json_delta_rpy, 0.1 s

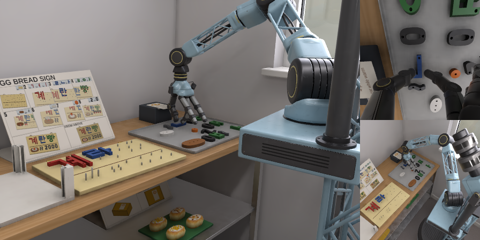R 736 -305 42, -1 0 -100, -98 18 1, 19, tips 0 -22 176, 30 125 157, 0 20 178, -30 125 157. Camera -266 1140 490, 55 -80 -25, -82 -58 3

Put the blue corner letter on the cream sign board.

{"arm": {"position": {"x": 0.3, "y": 0.1, "z": -4.5}, "grip": 0.13}}
